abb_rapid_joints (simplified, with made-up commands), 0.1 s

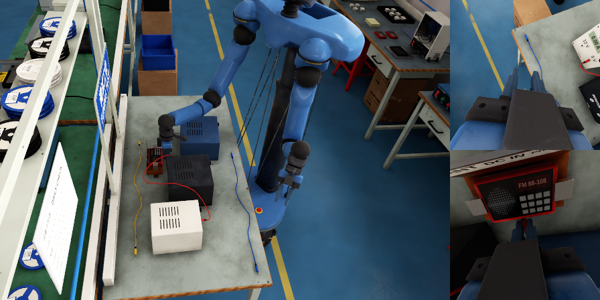R joints -11 30 71 0 -101 40, 601 -117 51, 0 0 -100, -49 -87 0, 10. L joints 44 6 130 10 -100 -12, 429 501 216, 54 28 -80, 46 -89 -1, 30. Torso joints 665. Base. Camera 1259 1017 1352, -49 -53 -69, -79 61 9
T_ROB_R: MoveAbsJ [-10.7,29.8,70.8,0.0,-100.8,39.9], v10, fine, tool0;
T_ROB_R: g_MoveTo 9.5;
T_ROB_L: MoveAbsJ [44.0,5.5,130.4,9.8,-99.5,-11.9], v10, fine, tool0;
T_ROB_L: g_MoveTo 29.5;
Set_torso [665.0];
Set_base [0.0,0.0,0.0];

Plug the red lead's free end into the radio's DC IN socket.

T_ROB_R: MoveAbsJ [-10.4,30.5,69.7,-0.2,-100.2,39.6], v50, fine, tool0;
T_ROB_R: g_MoveTo 0.0;
T_ROB_L: MoveAbsJ [43.8,5.6,130.3,9.6,-99.5,-11.8], v10, fine, tool0;
Set_base [0.1,0.0,0.0];
